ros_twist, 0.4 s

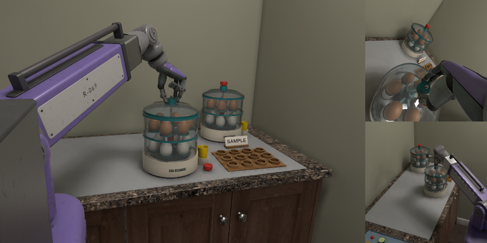R 516 -408 255, -1 -1 -100, 34 -94 1, 25, tips 15 26 121, 24 67 123, 6 67 122, -8 29 65, -17 31 57. Base. Camera -388 -167 440, 92 -29 -27, -29 -96 3

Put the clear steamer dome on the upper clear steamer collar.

twist: {linear: {x: 0.000, y: 0.004, z: -0.005}, angular: {x: 0.00, y: 0.01, z: 0.00}}
gripper: {position: 0.010}
thumb: {thumb_x: 0.000, thumb_y: 0.000, thumb_z: 0.000}
index: {index_x: 0.000, index_y: 0.000, index_z: 0.000}
middle: {middle_x: 0.000, middle_y: 0.000, middle_z: 0.000}
ring: {ring_x: 0.000, ring_y: 0.000, ring_z: 0.000}
little: {little_x: 0.000, little_y: 0.000, little_z: 0.000}
cmd_vel: {linear: {x: 0.000, y: 0.000}, angular: {z: 0.000}}
